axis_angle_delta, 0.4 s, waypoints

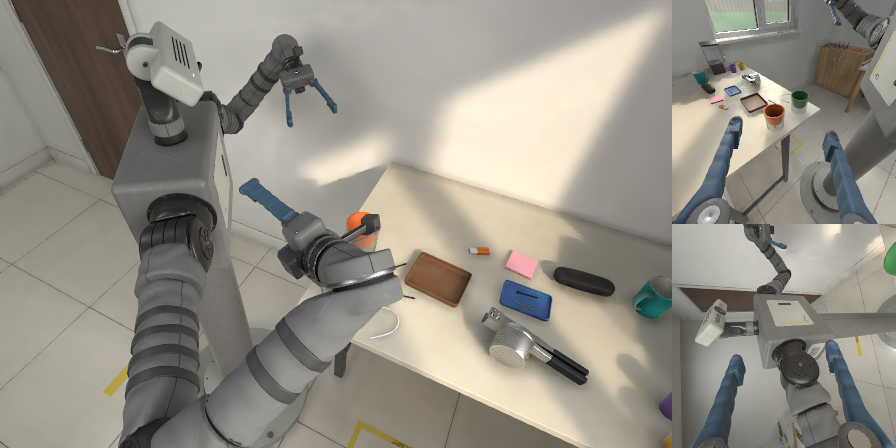R 219 -289 466, -45 82 -36, 34 -21 -92, 124. L 348 292 311, 23 -88 -41, -97 -17 -16, 124. Camera 249 -767 944, 12 69 -72, 99 -15 2

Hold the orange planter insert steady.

right position: -1.4 3.1 -3.7; rotation: 0.55 -0.29 0.79 29.4
left position: 0.0 0.0 0.0
